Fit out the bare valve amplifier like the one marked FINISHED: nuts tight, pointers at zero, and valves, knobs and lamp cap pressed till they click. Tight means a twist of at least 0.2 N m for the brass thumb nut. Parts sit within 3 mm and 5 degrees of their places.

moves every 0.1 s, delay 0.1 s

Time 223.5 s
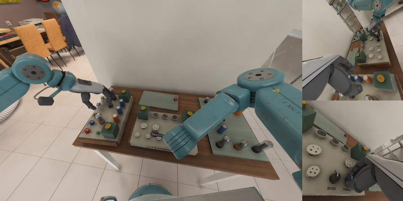C547 R533620302504600496560501580015t516530624i521559626m504561625e577549311 L445584325500600500415500447044t515483624i521423625m504423625e378558265 E494547

R500501500500500499500t501526490i499483493m501490496
R500503500i499485494m501490496
R500505499
R501507499499500500500
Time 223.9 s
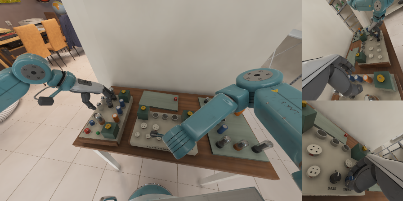C547 R533620302505600496560500580013t515531624i522557625m504561625e577549312 L445584325500600500415500447044t515483624i521423625m504423625e378558265 E494547

R501508499
R501508499
hold
hold
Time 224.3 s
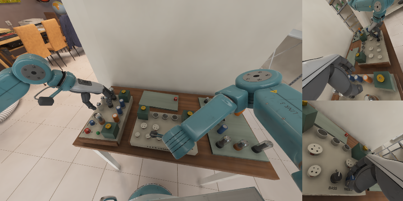C547 R533621302505600495560500580012t515531624i523556625m504562625e577550312 L445584325500600500415500447044t515483624i521423625m504423625e378558265 E494547

hold
hold
R500503499
R499500500500500500500t502519494i498491497m501491497
R499500500t501506498i499497499m500497499
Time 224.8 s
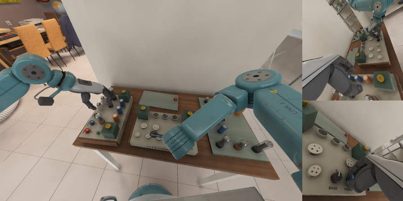C547 R533620302505600495560501580012t515532624i523556625m504562625e577550312 L445584325500600500415500447044t515483624i521423625m504423625e378558265 E494547

Rt500499500i500501500m500500499
Rt500499500m500501500
Rt500499500i501501500m500502500
Rt500498500i500502500m500502500
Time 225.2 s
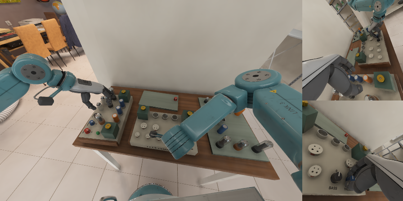C547 R532620302505600495560500580017t515529624i523558625m503564625e576550312 L445584325500600500415500447044t515483624i521423625m504423625e378558265 E494547

Rt500495500i500508500m500505500
Rt500491500i499514500m500509500
Rt500494500i499511500m501506500
hold
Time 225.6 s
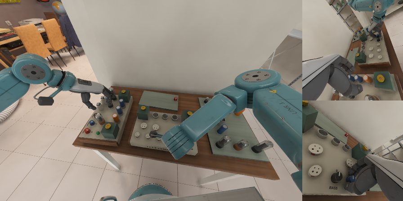C547 R532620302505600495560501580031t515523624i522568625m503570625e576550312 L445584325500600500415500447044t515483624i521423625m504423625e378558265 E494547

Ri499502500
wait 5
R500497500
R500493500
R500489499501500501500e500489501
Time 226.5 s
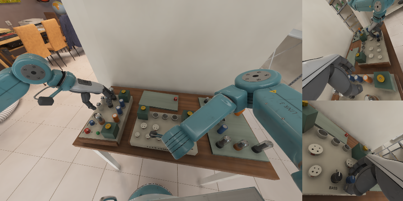C547 R532620302505600496560500580035t515521624i521571625m504572625e576549312 L445584325500600500415500447044t515483624i521423625m504423625e378558265 E494547

R501488498502500502500t500503500i500498500m500497500e500486501
R502490497503500503500t500505500i500496500m500495500e502491500
R502493496503500504500e505495500
R501496498502500503500t500504500i500496500m500495500e502499499
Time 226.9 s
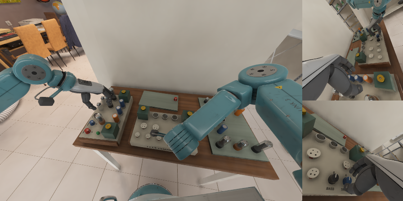C547 R533616301503600498560500580031t515524624i521570625m504569625e577546312 L445584326500600500415500447044t515483624i521423625m504423625e378558265 E494547

Rt500503500i500496500m500495500
Rt500503500i500496500m500495500
Rt500503500i500496500m500495500
Rt500504500i500496500m500495500
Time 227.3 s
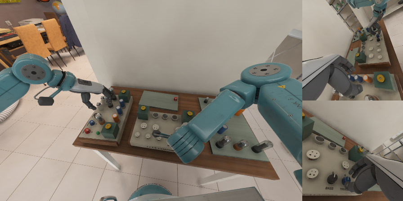C547 R533615301500600500560500580020t515528624i521564625m504563625e578545312 L445584325500600500415500447044t515483624i521423625m504423625e378558265 E494547

R500501500t500504500i500496500m500495500
R500502500t500504500i500496500m500495500
R500503500t500504500i500496500m500495500
R500504499t500504500i500496500m500495500
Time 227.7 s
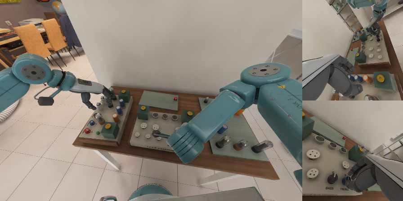C547 R533615301500600500560500580012t515532624i521560625m504557625e578546312 L445584325500600500415500447044t515483624i521423625m504423625e378558265 E494547

R500505499t500504500i500496500m500495500
R501505500t500504500i500496500
R500506499t500504500i500496500
R500507498499500500500t500504500i500496500
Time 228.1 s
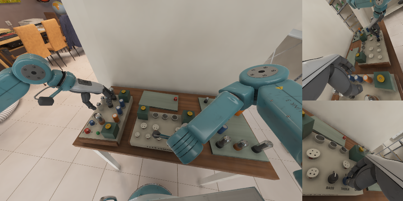C547 R533616301500600500560500580002t515537624i521555625m504551625e578546312 L445584325500600500415500447044t515483624i521423625m504423625e378558265 E494547

R500508498t500504500i500496500
R500508498t500504500
Rt500506498i499495498m500498499
Rt501516493i499488495m500495497
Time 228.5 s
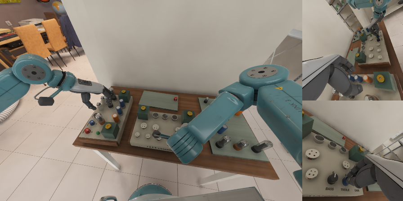C547 R533616301500600501560499580000t515540625i521553626m504551625e578547312 L445584326500600500415500447044t515483624i521423625m504423625e378558265 E494547

Rt503525488i498481491m500492495
Rt503523489m500492496
R498505497
R498500499499500500500m501494497
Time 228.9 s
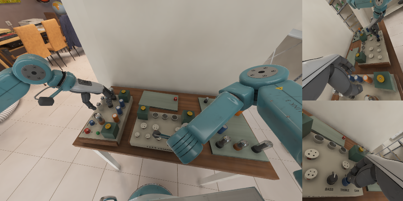C547 R533616301500600501560499580000t515546622i522552625m504548623e577547312 L445584325499600500415500447044t515483624i521423625m504423625e378558265 E494547

R498497500500500500500t503515492i497486493m501497498
R499496500t501500499i498498498m500508501
R500495499t500481502i501516501m500518502
R501496499499500501500t501476503i501518501m500520502
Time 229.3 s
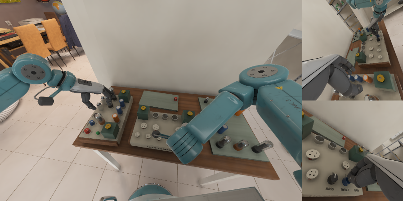C547 R533615301501600501560499580000t515546622i520553625m504548623e577546312 L445584325500600500415500447044t515483624i521423625m504423625e378558265 E494547

R501497500i501517500m501518501
Rm501511500
Rt500495500m500506500
Ri500501500
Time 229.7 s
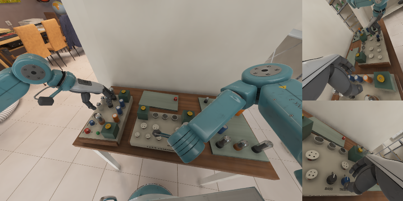C547 R533614301500600500560500580032t515523625i521571625m504570625e578546312 L445584325500600500415500447044t515483624i521423625m504423625e378558265 E494547

R500500500
hold
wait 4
R500503500
R500506500
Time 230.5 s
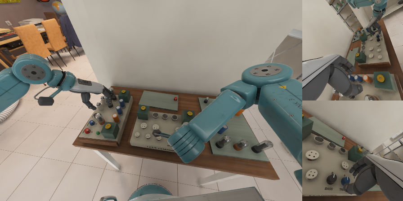C547 R533614301500600500560500580035t515522625i521572625m504572625e578546312 L445584325500600500415500447044t515483624i521423625m504423625e378558265 E494547

R500510500
R500513500
R500512500e497504500
R500508500500499500500
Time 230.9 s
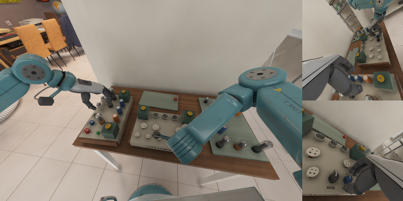C547 R533619301500600500560500580035t515522625i521572625m504572625e577548311 L445584325500600500415500447044t515483624i521423625m504423625e378558265 E494547

R500504500
hold
hold
Rt500504500i500497500m500498500
Rt500506500i500495500m500495500
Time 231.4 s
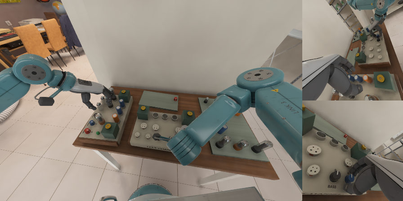C547 R533620301500600500559500580035t515522625i521572625m504572625e577549312 L445584326500600500415500447044t515483624i521423625m504423625e378558265 E494547

Rt500506500i500495500
Rt500505500i500495500m500495500
Rt500505500i500495500m500495500
Rt500505500i500495500m500495500
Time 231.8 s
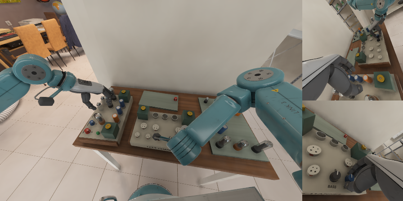C547 R533620301500600500559500580023t516528625i521566625m504567625e577549312 L445584326500600500415500447044t515483624i521423625m504423625e378558265 E494547

Rt500504500i500495500m500495500
Rt500501500i500498500m501500500
Rt500510497i499493498m500498499
Rt501520493i499487495m500495497
Rt502526489i499483493m500491496
Rt502524490
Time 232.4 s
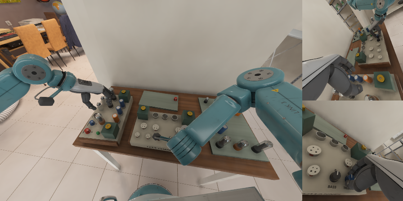C547 R533620301500600500559500580014t516533624i522562625m504563625e577549312 L445584326500600500415500447044t515483624i521423625m504423625e378558265 E494547

Rt502522492i499485494m501492497
Rt501518494i498487496m501493498
R500500500500501500500t501516495i498488496
R500500500500505500500
R500500499500510500500
R500500499500512500500t502518494
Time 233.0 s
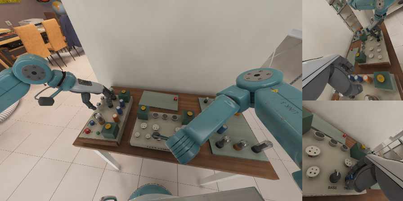C547 R533620301500600500565500576015t515532624i521563625m504563625e577550312 L445584326500600500415500447044t515483624i521423625m504423625e378558265 E494547

R500500499500511500500t502519493i500486495
R500500499500507500500t503522492i499485494m500492496
Rt504524491i499483494m500491496
Rm500490496
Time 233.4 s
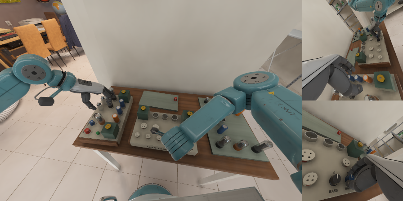C547 R533620301500600500573500569015t514533624i521562625m504563625e576552311 L445584325500600500415500447044t515483624i521423625m504423625e378558264 E494547

Rt505524491
hold
Rt502512496i499491497m500495498
R499500500t499500500i499500500m501500500
R499499500t500499500i500501500m500501500
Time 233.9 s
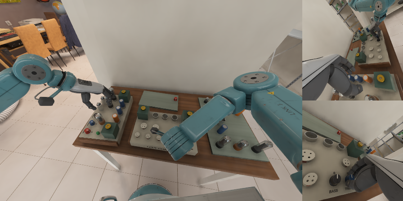C547 R533620301500600500573500569015t514533624i522562625m503563625e576552311 L445584325500600500415500447044t515483624i521423625m504423625e378558264 E494547

Rt500499500i500501500m500502500
R500497500t501498500i500502500m500502500e498495501
R500492499t500497500i500502500m500502500e497490502
R501487499t500495500i500504500m500504500e498485502 L500500500
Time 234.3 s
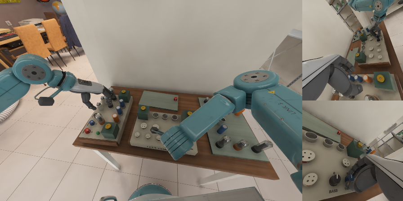C547 R533619301500600500573500569020t514530624i522565626m504566625e576551312 L445584325500600500415500447044t515483624i521423625m504423625e378558265 E494547

R501486500t501492500i500507500m500506500e498483502
R501489500e499486501
hold
hold
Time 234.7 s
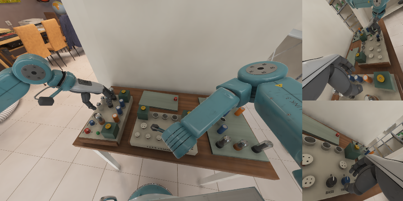C547 R533614301500600500573500569034t514523624i522572626m504572625e575545312 L445584326500600500415500447044t515483624i521423625m504423625e378558265 E494547

hold
hold
R501495506t501498501i500501500e500489500
R501489512e502476500
R502480523t500499500e510470497
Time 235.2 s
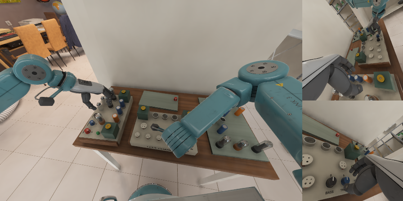C547 R533614302500600500573500569036t515522624i522572626m504572626e575543313 L445584326500600500415500447044t515483624i521423625m504423625e378558265 E494547

R504474531500501500500e518471494
R505472538
R505475543
R506482547
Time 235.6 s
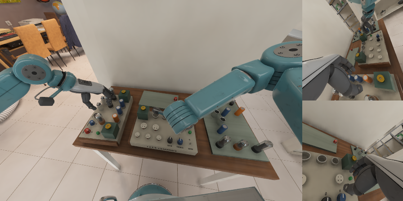C547 R535603316500600500573500568037t515521624i522573626m504572626e583529310 L445584325500600500415500447044t515483624i521423625m504423625e378558265 E494547

R506490549
R506500549500501500500e505497498
R506509549e498502501
R506517547
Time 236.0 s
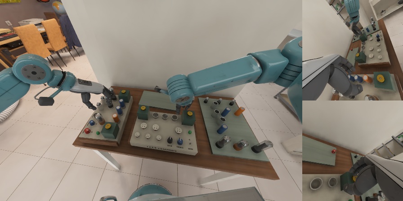C547 R537599334500600499574501568037t515521624i522573626m504572626e586528308 L445584325500600500415500447044t515483624i521423625m504423625e378558265 E494547

R506523546
R506526545
R506526545
R505526545501501500500
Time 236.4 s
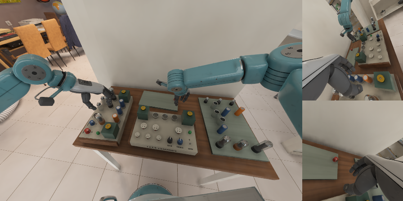C547 R539608353500600499574501567037t515521624i522573626m504572626e583533310 L445585326499600500415500447044t515483624i521423625m504423625e378558265 E494547

R505526545
R505525543
R504524540
R503518530
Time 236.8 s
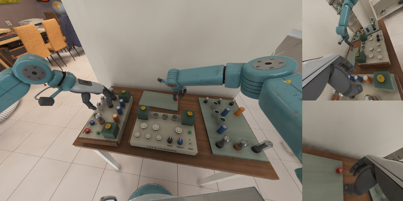C547 R542618372500600498575501566037t515521624i522573626m504572626e575542313 L445584326499600500415500447044t515483624i521423625m504423625e378558265 E494547

R502512519
R500507509
hold
hold
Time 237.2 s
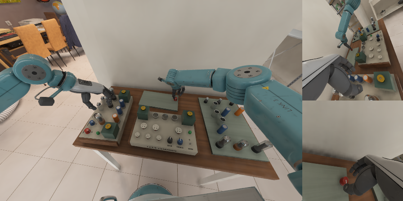C547 R543623382500600499575501566037t515521624i522573626m504572626e568548313 L445584326499600500415500447044t515483624i521423625m504423625e378558265 E494547

hold
hold
R500503500
R500507500t500503500i500496500m500497500
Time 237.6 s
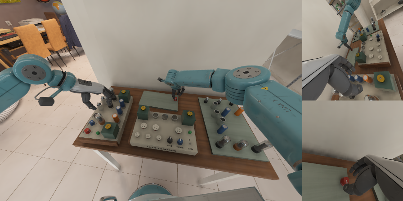C547 R543624382500600500575500567037t515521624i522573626m504572626e568548313 L445584326500600500415500447044t515483624i521423625m504423625e378558265 E494547

R499512500501500500500t500505500i500494500m500494500
R499515500i500494500
R500513500t500504500i500493500m500494500
R500509500t500504500i500493500m500494500
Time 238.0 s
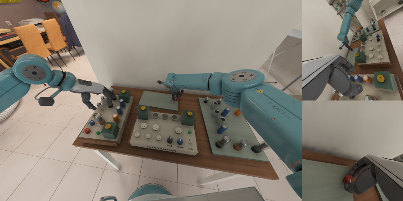C547 R542629382500600500575500567027t515525624i522567626m504567626e567551313 L445585326500600500415500447044t515483624i521423625m504423625e378558265 E494547

Rt500504500i500493500m500494500
Rt500504500i500493500m500494500
Rt500499500i499497500m500494500
Ri499499499m500497500
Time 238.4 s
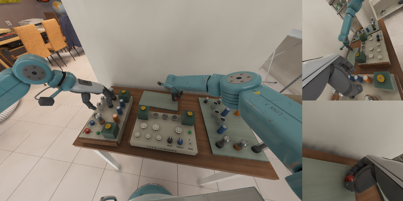C547 R542630382500600500575500567018t515528625i522561626m504561626e566553313 L445584326500600500415500447044t515483624i521423625m504423625e378558265 E494547

Rt501507498i499494498m501499499
Rt501515496i500491497m501499498
Rm500498498
Rt501513497m500497498
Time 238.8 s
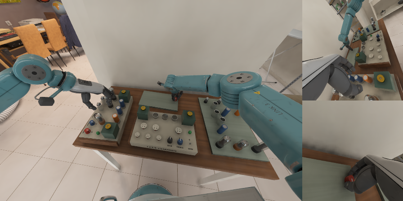C547 R542630382500600500575500567016t515528624i521559626m504560625e566552313 L445584326500600500415500447044t515483624i521423625m504423625e378558265 E494547

R500497498500499500500m500496498
R500494496500497500500i499491497e507491501
R501490493500492500500t502513497
R501488489500488500500
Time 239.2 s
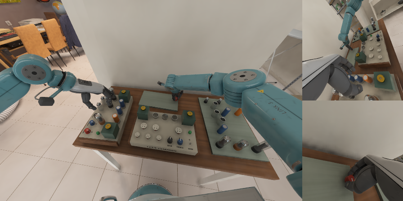C547 R542628380500600501571500571016t515529624i522559626m504560625e570549313 L445584325500600500415500447044t515483624i521423625m504423625e378558265 E494547

R501486486500484500500
R500486484500482500500i499490497
R500486483499481500500t502515496
R501487483499481500500t502516495i499489496m500495498e526483492
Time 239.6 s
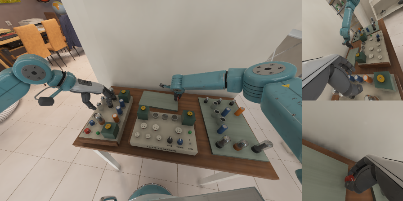C547 R543623375500600501554499584016t515529624i522559626m504560625e579544311 L445584326500600500415500447044t515483624i521423625m504423625e378558265 E494547

R501487483500481500500
R500487482500482500500
R500487482499482500500i499488496
R501486483499481500500
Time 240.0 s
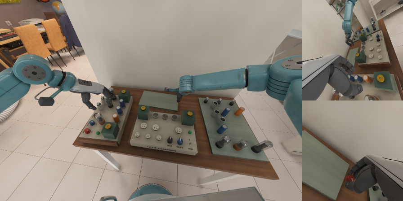C547 R543617367500600501529499596015t515529624i522559626m504560625e590538308 L445585326500600500415500447044t515483624i521423625m504423625e378558265 E494547

R501486484500481500500
R501487483500481500500
R500487483499481500500e520489486
R500486483499482500500e518487486
